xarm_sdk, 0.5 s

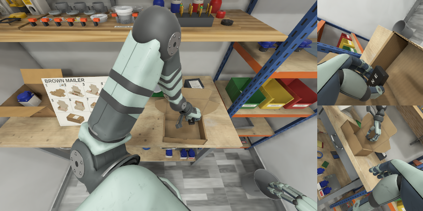R 357 -271 1058, 12 19 -97, 44 87 23, 81, tips 12 -9 104, 17 85 106, 3 88 105, -11 89 102. L 470 127 1017, 15 13 -98, -68 73 -1, 27, tips 13 -19 105, 17 -59 105, 3 -59 105, -10 -57 102. Base. Head 41 52. Camera 110 48 1550, 47 41 -78, 66 -75 0
right.set_servo_cartesian([357.1, -270.9, 1058.4, 166.9, 1.0, 152.9])
right.set_gripper_position(850)
right.move_thumb(12.2, -9.2, 103.7)
right.move_index(17.3, 84.8, 105.6)
right.move_middle(3.2, 88.2, 105.3)
right.move_ring(-10.6, 88.8, 102.4)
left.set_servo_cartesian([470.2, 127.3, 1016.5, -179.4, 11.6, -136.9])
left.set_gripper_position(288)
left.move_thumb(13.2, -18.7, 104.7)
left.move_index(16.9, -58.6, 105.2)
left.move_middle(3.5, -58.5, 105.4)
left.move_ring(-10.3, -57.1, 101.7)
base.move(0.0, 0.0, 0.0)
head.move(41.2, 51.6)

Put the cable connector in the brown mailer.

right.set_servo_cartesian([357.0, -270.7, 1058.4, 166.9, 1.0, 153.0])
right.set_gripper_position(848)
right.move_thumb(12.4, -8.5, 103.7)
right.move_index(17.4, 88.3, 104.2)
right.move_ring(-10.7, 89.1, 102.5)
left.set_servo_cartesian([470.4, 125.9, 983.1, -179.5, 11.6, -135.1])
left.set_gripper_position(129)
left.move_thumb(13.2, -33.1, 101.6)
left.move_index(16.8, -50.4, 103.2)
left.move_middle(3.7, -54.3, 104.2)
left.move_ring(-9.8, -55.6, 101.7)
base.move(0.0, -0.1, 0.0)
